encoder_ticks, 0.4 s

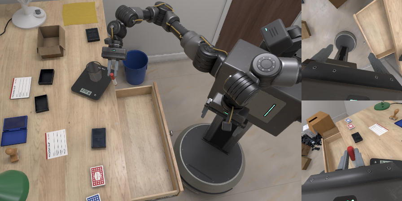R joints 103 121 -81 111 -58 34 70, 331 -596 350, 75 41 -51, 47 -88 -2, 19. L joints 160 -10 -117 87 -42 70 -158, 380 -70 524, 0 0 -100, 0 -100 0, 110. Torso joints 694. Camera 861 -81 1276, -47 -26 -84, -56 83 5
3215,3420,1131,3310,1385,2430,2839,19,3863,1932,713,3038,1568,2839,250,110,694

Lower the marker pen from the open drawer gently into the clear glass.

3037,3367,1314,3090,1292,2503,2591,0,3863,1932,712,3037,1568,2840,250,110,693
